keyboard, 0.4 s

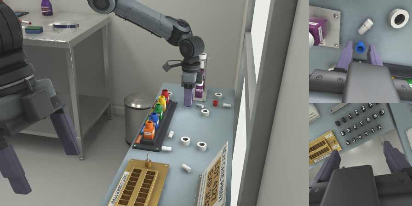R -160 314 398, 30 94 -17, -49 0 -87, 94. L 133 560 1106, 0 100 0, -23 0 -97, 34. Base. Camera 586, 0 46 89, 100 -1 0

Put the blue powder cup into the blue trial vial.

L> s1 x18
